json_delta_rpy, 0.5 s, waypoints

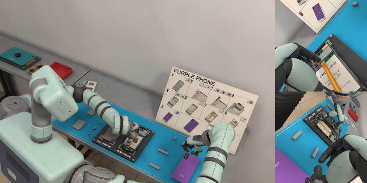R 508 -360 119, 0 0 -100, -13 99 0, 1, tips 15 29 91, 15 50 92, 6 36 62. L 465 -88 39, 1 0 -100, -98 -17 -1, 52, tips 13 4 105, 13 -84 106, 5 -37 62. Base. Camera -193 -598 1053, 60 46 -66, 63 -77 4

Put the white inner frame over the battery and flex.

{"right": {"position": {"x": 0.4, "y": 0.4, "z": -0.3}, "rotation": {"roll": -0.1, "pitch": 0.3, "yaw": -0.1}, "grip": 0.02, "thumb": {"thumb_x": -0.8, "thumb_y": -0.5, "thumb_z": 0.0}, "index": {"index_x": 0.0, "index_y": 0.0, "index_z": -0.1}, "middle": {"middle_x": 0.0, "middle_y": 0.1, "middle_z": 0.0}}, "left": {"position": {"x": 9.8, "y": 27.5, "z": 0.0}, "rotation": {"roll": 0.0, "pitch": 0.0, "yaw": -0.3}, "grip": 0.74, "thumb": {"thumb_x": -0.4, "thumb_y": 5.1, "thumb_z": -1.3}, "index": {"index_x": -0.1, "index_y": -4.4, "index_z": -1.0}, "middle": {"middle_x": 0.0, "middle_y": 0.0, "middle_z": 0.1}}, "base": {"forward": 0.0, "left": 0.1, "turn_left": 0.0}}
